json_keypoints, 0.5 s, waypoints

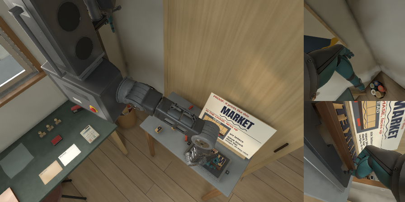R 111 -700 49, -14 -70 -70, 98 -20 1, 4, tips 16 33 124, 16 59 125, 6 45 63, -10 43 56. L 496 301 526, 1 -1 -100, -49 -87 0, 96, tips 15 12 123, 21 -106 124, 4 -106 125, -13 -107 122. Base. Camera -300 -553 1300, 44 32 -84, 50 -86 -6
{"right": {"points": [127.1, -616.3, 133.5, 99.0, -697.5, 48.9, 122.2, -702.4, 49.2], "thumb": [16.2, 33.5, 123.7], "index": [16.5, 59.0, 124.9], "middle": [6.1, 45.3, 63.1], "ring": [-10.0, 43.5, 56.0]}, "left": {"points": [494.5, 302.3, 646.1, 467.7, 250.3, 526.3, 524.6, 351.3, 525.9], "thumb": [15.0, 12.0, 123.1], "index": [21.1, -105.7, 124.2], "middle": [4.0, -106.2, 125.3], "ring": [-12.5, -106.9, 121.5]}, "base": [0.0, 0.0, 0.000]}

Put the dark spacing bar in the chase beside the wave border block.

{"right": {"points": [128.3, -607.9, 129.1, 101.8, -693.1, 48.2, 121.4, -697.0, 48.4], "thumb": [18.2, 48.5, 118.2], "index": [18.4, 45.0, 119.4], "middle": [6.0, 45.3, 63.0], "ring": [-10.0, 43.6, 56.0]}, "left": {"points": [494.7, 302.3, 646.3, 467.9, 250.3, 526.5, 524.8, 351.4, 526.0]}, "base": [-0.1, -0.2, 0.000]}
